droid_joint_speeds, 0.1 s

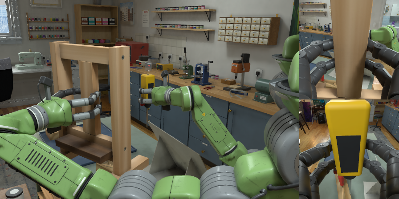R joints -9 -22 63 101 113 83 -88, 586 -280 471, 83 -53 -17, -53 -85 1, 34, tips 19 -25 145, 18 25 145, -18 25 145, -18 -25 145. L joints 13 43 26 50 -129 139 159, 600 81 540, -17 -98 6, -98 17 -1, 42, tips 19 31 143, 18 -28 144, -18 -27 144, -18 31 145. Torso joints 795. Base. Camera 162 667 747, 39 -88 -28, -91 -41 2

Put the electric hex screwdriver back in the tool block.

[0.04, -0.02, 0.00, 0.03, 0.04, -0.01, -0.01, 0.85, 0.000, 0.000, 0.000, 0.000, 0.000, 0.000, 0.000, 0.000, 0.000, 0.000, 0.000, 0.000, -0.02, -0.03, 0.03, 0.03, 0.01, -0.03, 0.04, 0.78, 0.000, 0.000, 0.000, 0.000, 0.000, 0.000, 0.000, 0.000, 0.000, 0.000, 0.000, 0.000, 0.000, 0.036, 0.063, -0.05]
